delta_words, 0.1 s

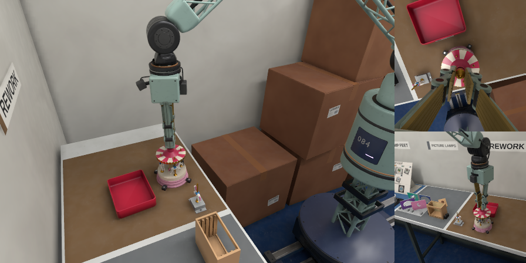R -91 498 726, 0 100 0, -3 0 100, 20. Camera 668, 0 54 84, 100 0 0

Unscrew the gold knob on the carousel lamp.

R up 2 tipaway 0 close 10
